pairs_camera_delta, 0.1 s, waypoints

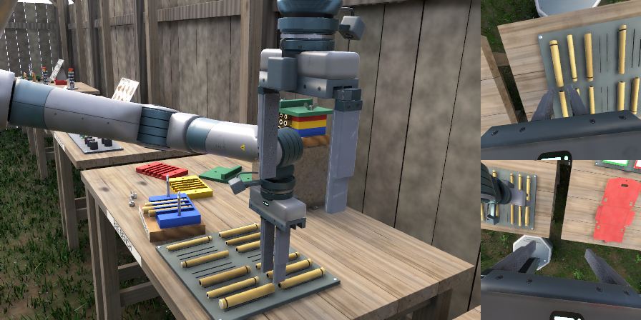R 74 31 531, -2 96 28, 51 25 -82, 128. L 66 226 841, -2 96 28, -50 -25 83, 34. Base. Camera 495, 2 -96 -28

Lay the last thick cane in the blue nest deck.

R: position x=+0 y=+0 z=+0 rotation rx=+0.0 ry=+0.0 rz=-0.1 | L: position x=+3 y=+20 z=+6 rotation rx=-0.1 ry=+0.6 rz=+0.4 | base forward=+0 left=-1 turn_left=+0.0
